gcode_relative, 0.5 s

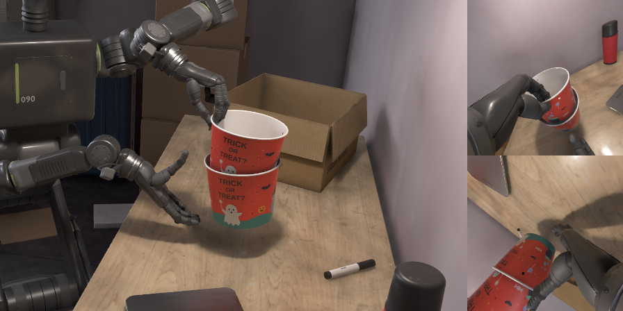R 567 208 941, 50 84 21, 17 14 -97, 96, tips 15 -36 107, 21 130 107, 4 130 108, -13 131 105, -31 124 85. L 565 240 1098, 37 11 -92, -56 -76 -32, 0, tips 15 -41 123, 23 -51 124, 6 -50 124, -10 -43 56, -22 -41 51. Camera 1668 -411 1556, -78 50 -39, 51 86 9

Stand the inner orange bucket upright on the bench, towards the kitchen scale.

T1 G91 G1 X10.4 Y13.6 Z-0.7 A0.9 B-3.3 C0.4 S96.0
